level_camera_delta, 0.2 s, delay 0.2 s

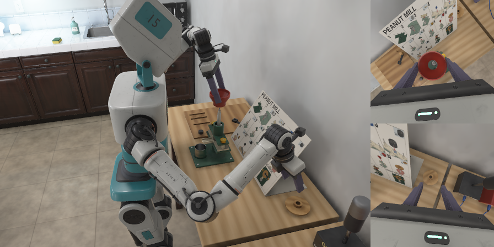R 354 743 725, 38 91 18, 42 0 -91, 60. L 134 597 1107, 31 95 -10, -30 0 -95, 90. Base. Camera 924, -2 56 83, 100 3 0

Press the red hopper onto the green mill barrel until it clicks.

R500500500 L499562497500500500490
